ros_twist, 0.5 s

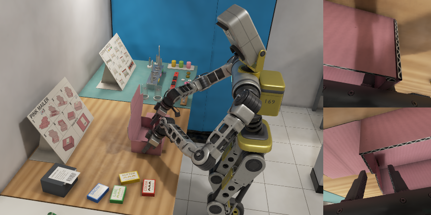R 504 -68 56, 52 0 -86, 0 100 0, 46. L 506 161 28, 53 0 -85, 0 100 0, 10. Base. Camera 235 1461 1099, 12 -84 -52, -99 -16 3

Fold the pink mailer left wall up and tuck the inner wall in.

right_twist: {linear: {x: -0.007, y: -0.191, z: 0.035}, angular: {x: 0.16, y: 0.15, z: 0.02}}
right_gripper: {position: 0.046}
left_twist: {linear: {x: 0.000, y: -0.001, z: 0.000}, angular: {x: -0.01, y: 0.00, z: 0.00}}
left_gripper: {position: 0.009}
cmd_vel: {linear: {x: 0.000, y: 0.000}, angular: {z: 0.000}}
